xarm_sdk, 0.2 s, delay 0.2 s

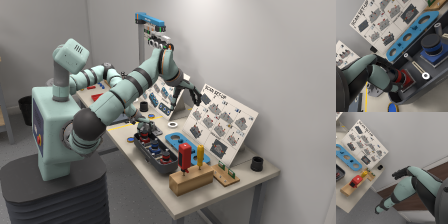R 391 -405 1263, 0 1 -100, 100 0 0, 81, tips 13 -10 103, 18 89 104, 3 90 105. L 453 53 892, 0 0 -100, -100 -5 0, 40, tips 13 -13 104, 18 -65 106, 3 -66 105. Base. Camera -157 -1238 1746, 45 77 -46, 87 -50 1
right.set_servo_cartesian([390.8, -404.7, 1263.2, 179.9, -0.5, 90.0])
right.set_gripper_position(850)
right.move_thumb(12.7, -10.4, 103.3)
right.move_index(17.8, 89.0, 104.3)
right.move_middle(3.4, 89.6, 105.3)
left.set_servo_cartesian([453.0, 53.2, 891.7, 179.8, 0.1, -87.4])
left.set_gripper_position(419)
left.move_thumb(12.8, -12.8, 104.4)
left.move_index(17.5, -64.7, 105.6)
left.move_middle(3.3, -65.5, 104.8)
base.move(0.0, 0.0, 0.0)

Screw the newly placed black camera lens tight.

right.set_servo_cartesian([390.8, -404.2, 1263.4, 179.9, -0.5, 90.0])
right.move_thumb(12.6, -10.3, 103.3)
left.set_servo_cartesian([453.0, 53.4, 891.8, 179.8, 0.1, -87.4])
left.set_gripper_position(281)
left.move_thumb(12.8, -19.7, 104.4)
left.move_index(17.5, -58.7, 105.6)
left.move_middle(3.3, -58.6, 105.8)
base.move(0.0, -0.1, 0.0)
